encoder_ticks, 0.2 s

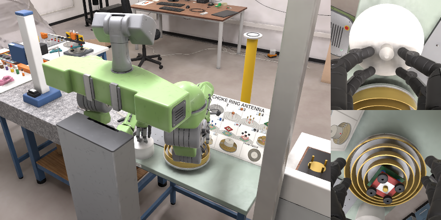R joints -24 32 36 34 135 127 -60, 600 30 168, 0 0 -100, -79 -62 0, 122, tips 19 -70 147, 18 69 147, -18 69 147, -18 -69 147. L joints 17 -6 40 76 57 -144 -117, 471 316 101, 0 0 -100, 92 39 0, 35, tips 19 25 146, 18 -25 147, -18 -25 147, -18 25 147. Torso joints 838. Base. Camera -641 -668 1139, 69 52 -50, 59 -81 -2
1780,2410,2459,2436,3581,3498,1366,122,19,-70,147,18,69,147,-18,69,147,-18,-69,147,2239,1980,2509,2916,2693,414,717,35,19,25,146,18,-25,147,-18,-25,147,-18,25,147,838,0,0,2048

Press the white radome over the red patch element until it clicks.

1844,2422,2471,2417,3575,3506,1297,122,19,-69,147,18,69,147,-18,68,147,-18,-69,147,2239,1978,2510,2918,2694,413,717,35,19,25,147,18,-26,147,-18,-25,147,-18,25,147,838,0,0,2048
